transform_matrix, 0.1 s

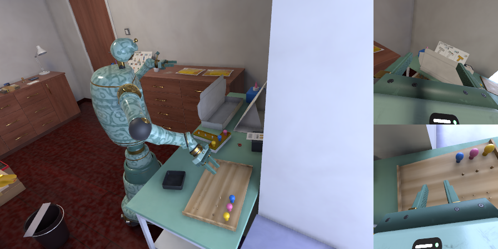R 378 -561 99, 50 -48 -72, -69 -73 0, 40. L 462 409 397, 89 -44 -7, -44 -90 7, 110. Base. Camera 81 -1339 882, 20 83 -52, 95 -30 -13
right matrix: 0.522 -0.688 0.505 0.378 -0.491 -0.726 -0.482 -0.561 0.698 0.004 -0.716 0.099; gripper: 0.040
left matrix: 0.096 -0.436 0.895 0.462 0.036 -0.897 -0.441 0.409 0.995 0.075 -0.071 0.397; gripper: 0.110
base: 0.000 0.000 0.000

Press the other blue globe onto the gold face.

right matrix: 0.471 -0.748 0.467 0.372 -0.534 -0.663 -0.524 -0.617 0.702 -0.002 -0.712 0.096
left matrix: 0.096 -0.435 0.895 0.462 0.036 -0.897 -0.440 0.409 0.995 0.075 -0.071 0.396
